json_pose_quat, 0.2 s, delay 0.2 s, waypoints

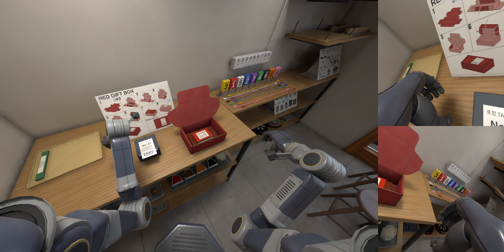R 471 -319 1001, 34 0 -94, 94 0 34, 36, tips 15 22 124, 21 72 125, 4 72 125, -12 72 122, -27 75 109. L 464 371 947, 6 0 -100, -39 -92 -2, 44, tips 15 -17 125, 21 -76 125, 4 -76 125, -13 -77 122, -27 -79 109. Base. Head 4 46. Camera 113 5 1473, 69 5 -72, 7 -100 0
{"right": {"position": [0.471, -0.319, 1.001], "rotation": [0.121, 0.696, 0.697, 0.123], "gripper": 0.036, "thumb": [0.015, 0.022, 0.124], "index": [0.021, 0.072, 0.125], "middle": [0.004, 0.072, 0.125], "ring": [-0.012, 0.072, 0.122], "little": [-0.027, 0.075, 0.109]}, "left": {"position": [0.464, 0.371, 0.947], "rotation": [0.004, -0.980, 0.199, -0.031], "gripper": 0.044, "thumb": [0.015, -0.017, 0.125], "index": [0.021, -0.076, 0.125], "middle": [0.004, -0.076, 0.125], "ring": [-0.013, -0.077, 0.122], "little": [-0.027, -0.079, 0.109]}, "base": [0.000, 0.000, 0.000], "head": [0.069, 0.803]}

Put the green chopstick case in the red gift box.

{"right": {"position": [0.471, -0.320, 1.001], "rotation": [0.123, 0.691, 0.702, 0.123], "thumb": [0.015, 0.021, 0.124], "little": [-0.027, 0.074, 0.109]}, "left": {"position": [0.427, 0.527, 0.943], "rotation": [0.012, -0.999, 0.024, -0.046]}, "base": [0.000, 0.001, 0.000], "head": [0.068, 0.803]}
